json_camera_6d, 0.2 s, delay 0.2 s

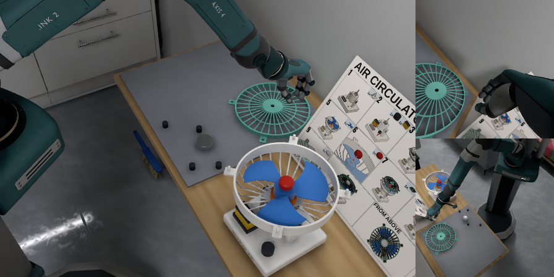R 214 -106 1132, 17 67 73, 85 -47 24, 12, tips 15 33 124, 21 60 125, 4 60 125. Base. Camera 926, -1 -66 -75
{"arm": {"position": [0.214, -0.106, 1.132], "rotation": [-0.501, -0.578, 0.644, 0.850, -0.470, 0.239], "gripper": 0.012, "thumb": [0.015, 0.033, 0.124], "index": [0.021, 0.060, 0.125], "middle": [0.004, 0.060, 0.125]}, "base": [0.000, 0.000, 0.000]}

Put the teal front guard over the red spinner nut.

{"arm": {"position": [0.230, -0.142, 1.226], "rotation": [-0.635, -0.448, 0.629, 0.733, -0.607, 0.307], "gripper": 0.013, "thumb": [0.015, 0.033, 0.124], "index": [0.021, 0.061, 0.125], "middle": [0.004, 0.060, 0.125]}, "base": [0.000, 0.000, 0.000]}
